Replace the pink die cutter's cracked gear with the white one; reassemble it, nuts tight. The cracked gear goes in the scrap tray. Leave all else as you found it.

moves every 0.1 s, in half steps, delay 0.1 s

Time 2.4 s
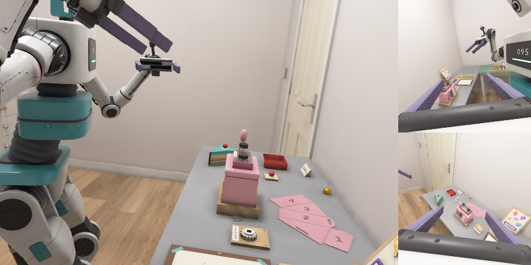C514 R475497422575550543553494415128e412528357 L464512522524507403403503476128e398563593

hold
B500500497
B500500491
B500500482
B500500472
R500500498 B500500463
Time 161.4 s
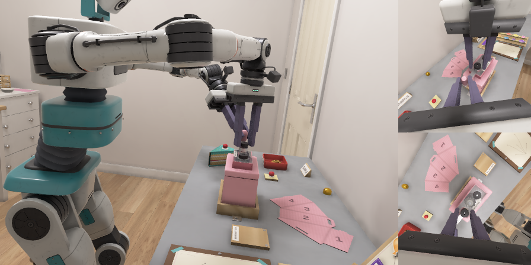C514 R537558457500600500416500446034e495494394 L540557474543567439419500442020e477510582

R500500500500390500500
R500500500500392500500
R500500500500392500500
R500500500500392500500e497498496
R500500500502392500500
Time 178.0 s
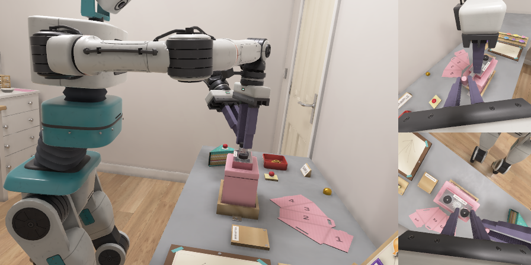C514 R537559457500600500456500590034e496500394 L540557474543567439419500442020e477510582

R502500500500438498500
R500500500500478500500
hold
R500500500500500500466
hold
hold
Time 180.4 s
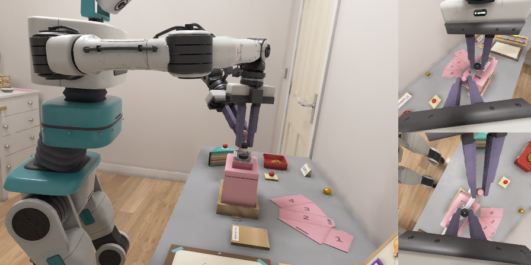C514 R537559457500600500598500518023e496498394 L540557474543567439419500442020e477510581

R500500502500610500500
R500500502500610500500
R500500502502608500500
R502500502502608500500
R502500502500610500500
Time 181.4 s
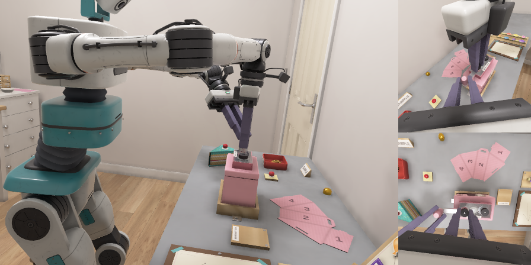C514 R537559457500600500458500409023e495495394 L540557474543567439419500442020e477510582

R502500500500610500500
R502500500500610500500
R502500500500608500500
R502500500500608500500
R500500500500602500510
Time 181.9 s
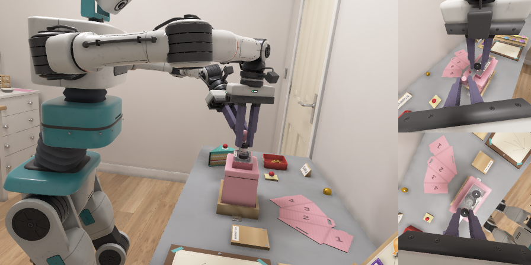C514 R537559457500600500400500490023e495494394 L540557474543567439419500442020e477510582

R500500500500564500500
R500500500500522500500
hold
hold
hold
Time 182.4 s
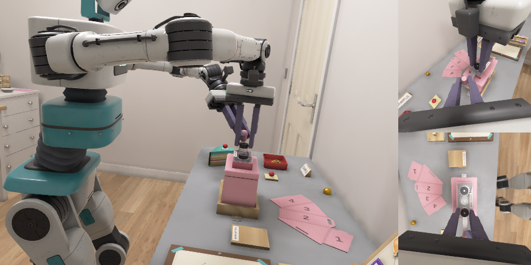C514 R537559457500600500404500529033e495493394 L540557474543567439419500442020e477510582

R500500500500492500500
R500500500500456500500
R500502500500416500500
R500502500500398500500
R500500500500394500500
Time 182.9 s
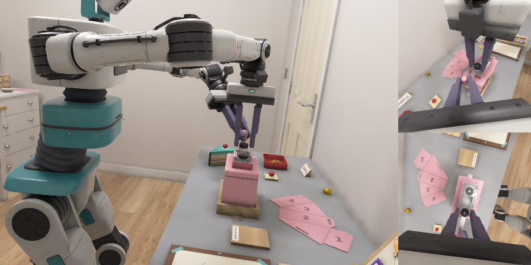C514 R537559457500600500401500486033e495495394 L540557474543567439419500442020e477510582

R500498500500394500500
R500500500500394500500
R500500500500394498500
R500500500500396498500
R500500498500396500500e500496500
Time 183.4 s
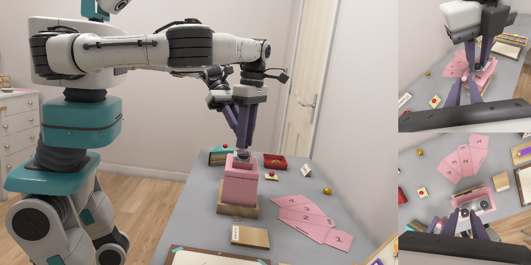C514 R537559457500600500459500409033e496496394 L540557474543567439419500442020e477510582

R500500500500394500500
R500500500500394500500
R500500500500394500500
R500500500500396500500
R500500500500396500500
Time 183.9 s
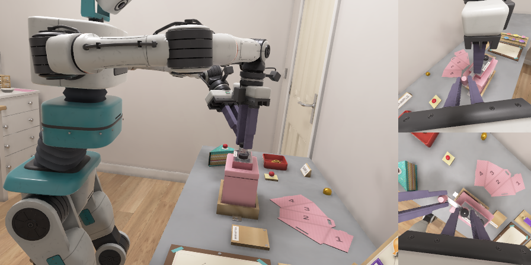C514 R537559457500600500547500412033e496496394 L540557474543567439419500442020e477510582

R500500500500394500500
R500500500500394500500
R500500500500394500500
R500500500500394500500
R500500500500396500500
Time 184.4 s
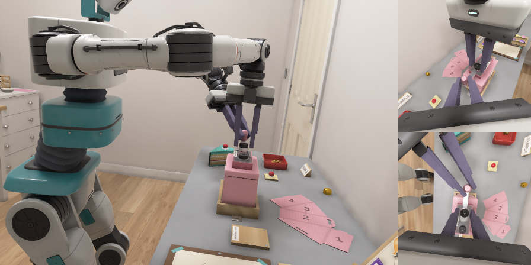C514 R537559457500600500600500493033e496498394 L540557474543567439419500442020e477510582

R500500500500402500500
R500500500500440500500
R500500500500480500500
hold
R500500500500500500467
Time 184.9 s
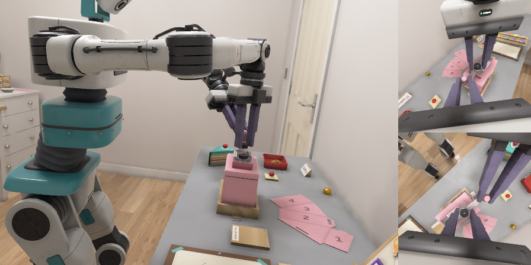C514 R537559457500600500582500557033e496499394 L540557474543567439419500442020e477510582

hold
hold
hold
hold
hold
R500500500500508500500
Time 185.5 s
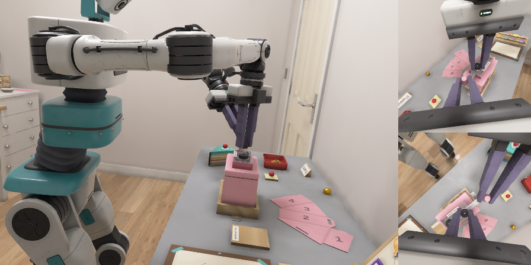C514 R537559457500600500582500557022e496499394 L540557474543567439419500442020e477510582

R500500500500544500500
R500500500500584500500
R500500500500602500500e500490502
R500500500500604500500
R500500500500606500500
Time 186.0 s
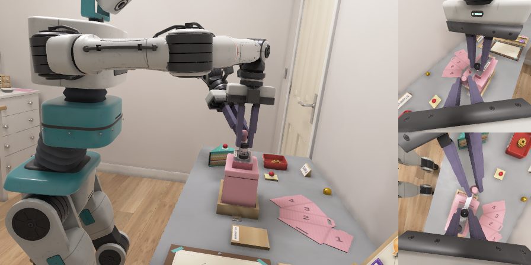C514 R537559457500600500599500487022e496497394 L540557474543567440419500442020e477510581

R500500500500606500500
R500500500500604500500
R500500500500604500500
R500500500500606500500
R500500500500606500500
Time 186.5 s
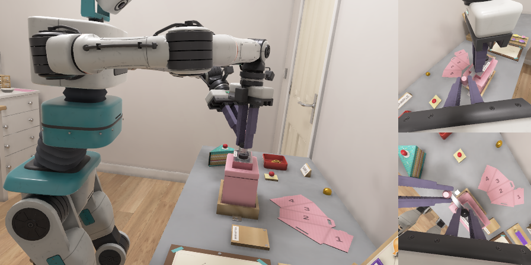C514 R537559457500600500551500414022e496497394 L540557473543567439419500442020e477510581

R500500500500606500500
R500500500500606500500
R500500500500608500500
R500500502500610500500e498492498
R500500502500610500500
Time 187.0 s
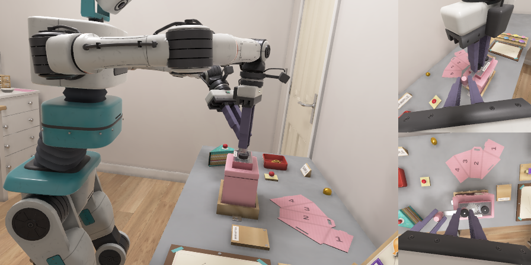C514 R537559457500600500456500410024e496496394 L540557473543567439419500442020e477510581

R500500502500608500500
R500500500500608500500
R500500500500608500500
R502500500500608500500
R500500500500600500500
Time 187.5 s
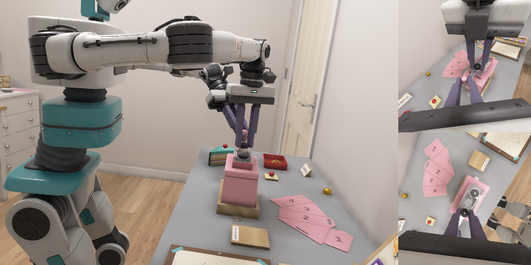C514 R537559457500600500401500489025e495495394 L540557473543567439419500442020e477510581

R500500500500562500500e498492498
R500500500500522500500
hold
hold
R500500500500504500514 L500502502500500500522
hold
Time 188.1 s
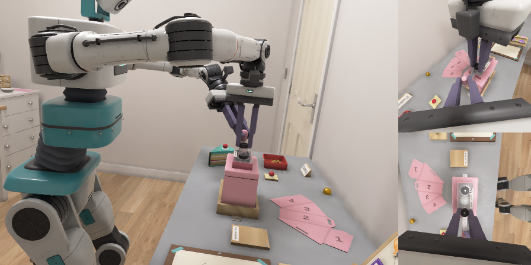C514 R537559457500600500403500526022e495493394 L540557473543567439419500442020e477510581

hold
hold
hold
hold
R500498500 L500496500
R500486500 L500488500
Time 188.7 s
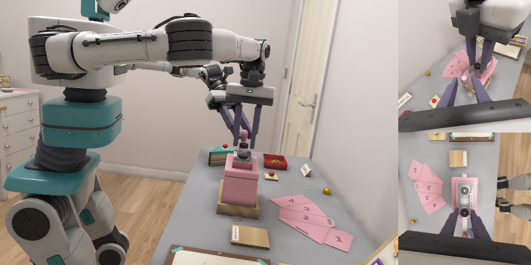C514 R537559457500600500404500527036e495493394 L540557474543567439419500442042e477510582

R500474498500498500500 L498478502
R499466490499488496500 L490462513502498502500
R499460480501476492500 L480452531505496505500
R499464464502458488500 L464454551509492507500e472458536
R499472450500444482540 L455462569511490509540e462458545
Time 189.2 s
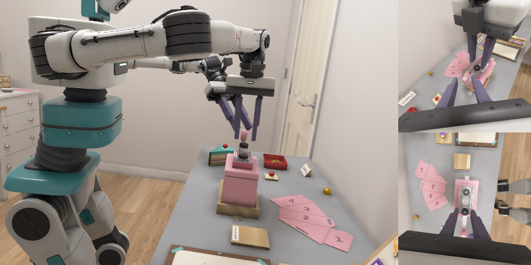C514 R537551454504600501401504514036e492490388 L537548479543569442420499440042e474503586

R498480442497436478540 L451472571511490511540
R496484442495432478540 L456482564511490509540
R498488442493432477540 L465490553509492507540
R500488439489434475540 L471494542507494507540
R498488440485434476530 L480496529507496505532
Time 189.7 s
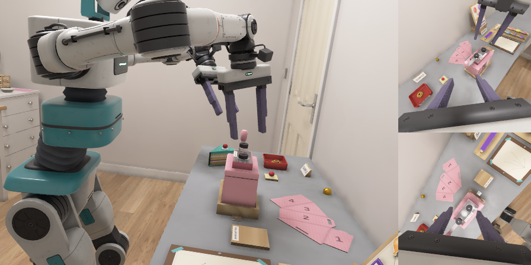C514 R537546438524597506415524453090e481491368 L526542496543577452426500433082e464497596

R498490442485434476500 L490498517
R498492440482436474500 L497500508
R498492440478438473500e434510446 L498500502
R498492442474438473500
R498492442472440473500
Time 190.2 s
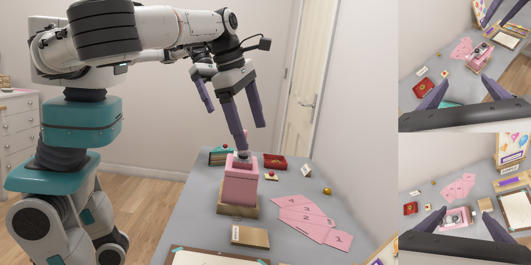C514 R536543421543589510466527410110e463495351 L523541499542579455427500432110e462497597

R497494444472444473500
R497496448475450475500
R498496458477460481500
R500496468482470484500
R499498480487480490500
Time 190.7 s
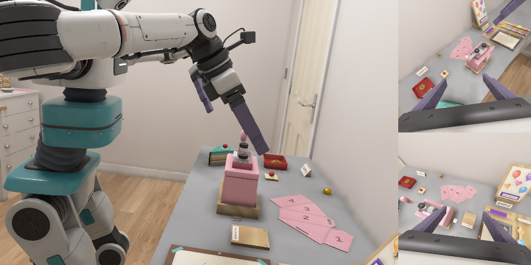C514 R536541407557581514515506401110e446500343 L523541499542579455427500432110e462497597

R498500486491488493500
hold
hold
hold
hold
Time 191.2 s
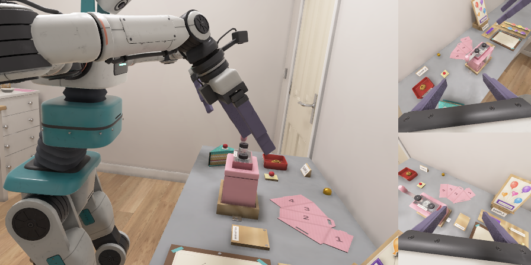C514 R536541405560579514523500403110e443501342 L523541499542579455427500432110e462497597

hold
hold
hold
hold
hold
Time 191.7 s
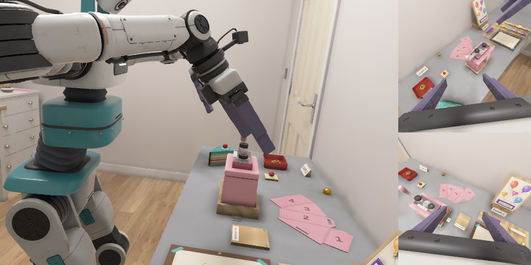C514 R536541405560579514523500403110e443501342 L523541499542579455427500432110e462497597

hold
hold
hold
hold
hold
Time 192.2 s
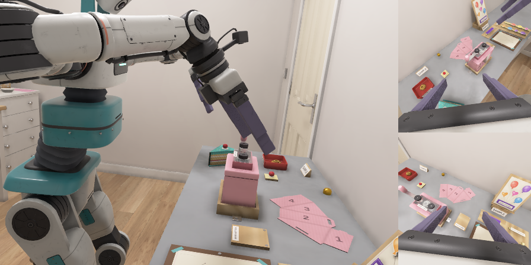C514 R536541405560579514523500403110e443501342 L523541499542579455427500432110e462497597

done
